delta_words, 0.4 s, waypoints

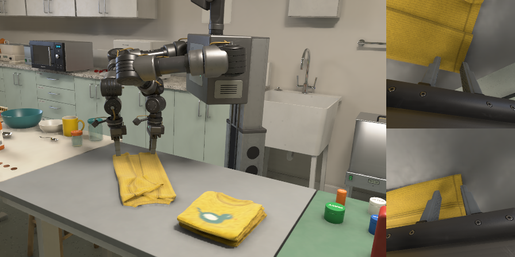R -314 524 1474, 7 100 2, -26 0 97, 38. L -167 524 1513, -7 100 -2, -26 0 96, 39. Base. Camera 1318, 1 27 96, 100 -3 0

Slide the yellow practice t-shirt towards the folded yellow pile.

R down 12 tipaway 0 L down 13 cw 1 close 3 B500500500
